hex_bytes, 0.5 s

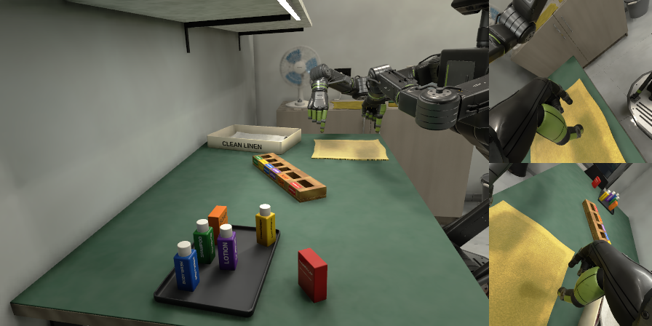R 287 294 1274, 0 100 0, -24 0 -97, 26, tips 15 18 124, 15 76 125, 6 44 74, -10 40 66, -21 39 59. L 479 294 1226, -1 100 0, -24 0 -97, 26, tips 15 -18 124, 15 -76 125, 6 -43 74, -10 -40 66, -21 -39 60. Base. Camera 382, -2 32 95, 100 5 0

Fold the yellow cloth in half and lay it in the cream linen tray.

7F3804B09800803809B618008008008008008008008008008008008008008008007FD814B0B800800800B4D800800800800800800800800800800800800800800800800800800
